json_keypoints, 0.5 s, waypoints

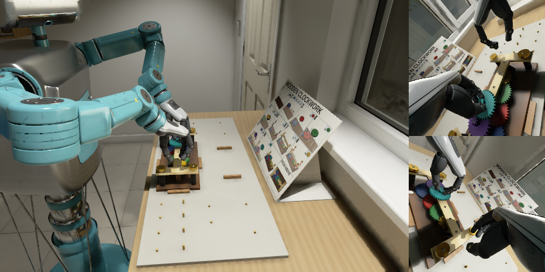R 438 -147 134, 0 0 -100, 90 43 0, 22, tips 15 28 124, 24 66 125, 7 65 125. L 438 30 109, 0 0 -100, -87 49 0, 8, tips 16 -36 124, 24 -59 125, 6 -58 125. Base. Camera 480 -863 564, 5 89 -45, 100 -6 -1
{"right": {"points": [437.8, -148.0, 254.4, 418.9, -156.4, 134.4, 457.0, -138.4, 134.5], "thumb": [15.1, 28.4, 124.1], "index": [24.0, 65.6, 125.2], "middle": [6.7, 65.4, 124.8]}, "left": {"points": [437.1, 29.8, 228.9, 425.5, 36.7, 108.9, 449.5, 23.2, 109.0], "thumb": [15.9, -35.7, 124.3], "index": [24.2, -58.9, 125.3], "middle": [6.4, -57.6, 125.2]}, "base": [0.0, 0.0, 0.000]}

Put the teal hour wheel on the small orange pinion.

{"right": {"points": [437.8, -148.0, 254.9, 418.8, -156.5, 134.8, 457.0, -138.4, 134.9], "thumb": [15.0, 28.8, 124.2], "index": [24.1, 66.4, 125.2], "middle": [6.7, 65.4, 124.7]}, "left": {"points": [437.0, 29.7, 226.9, 428.8, 34.7, 106.9, 446.3, 24.9, 107.0], "thumb": [17.9, -47.7, 120.3], "index": [22.4, -51.2, 122.5], "middle": [6.1, -52.4, 122.7]}, "base": [0.0, 0.1, 0.000]}
